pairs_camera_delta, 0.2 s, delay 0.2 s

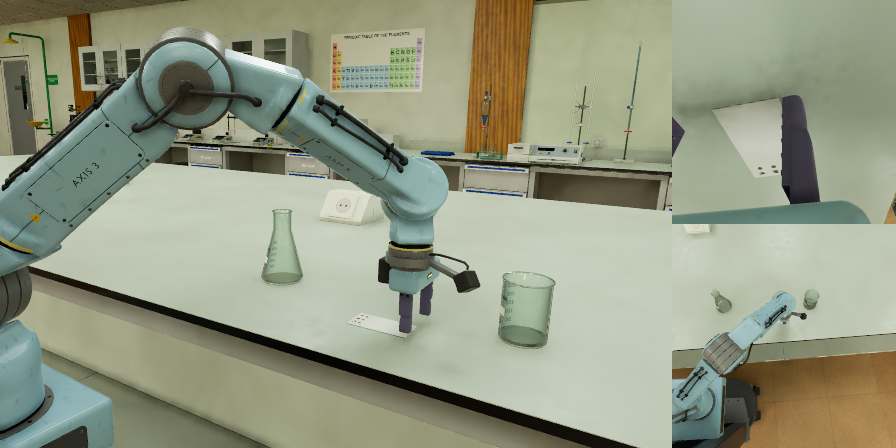R 104 145 728, -2 98 20, -50 16 -85, 72. Camera 322, 2 -98 -21

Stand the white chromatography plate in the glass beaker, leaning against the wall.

position x=-1 y=+15 z=+3 rotation rx=+0.0 ry=+0.1 rz=+0.1
